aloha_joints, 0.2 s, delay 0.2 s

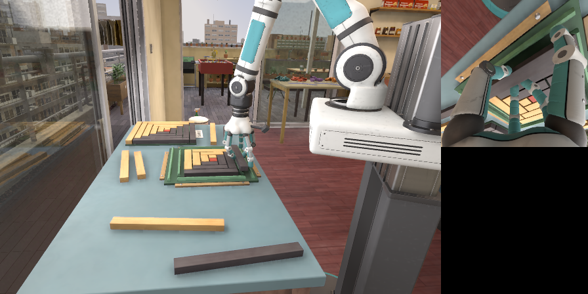R joints 14 28 136 0 16 -38, 400 -82 44, 0 0 -100, 91 41 0, 25, tips 0 -22 146, 89 -29 145, 12 16 145, -12 16 145, -89 -29 145. Torso joints 733. Base. Camera 193 819 424, 27 -89 -36, -95 -30 3
[0.237, 0.486, 2.377, -0.002, 0.272, -0.662, 0.16, 0.000, -0.022, 0.146, 0.089, -0.029, 0.145, 0.012, 0.016, 0.145, -0.012, 0.016, 0.145, -0.089, -0.029, 0.145, 0.733, 0.000, 0.000, 0.000]

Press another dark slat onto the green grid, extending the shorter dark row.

[0.232, 0.501, 2.374, -0.003, 0.261, -0.657, 0.16, 0.000, -0.023, 0.146, 0.090, -0.029, 0.145, 0.012, 0.017, 0.145, -0.012, 0.017, 0.145, -0.090, -0.030, 0.145, 0.733, 0.000, 0.000, 0.000]
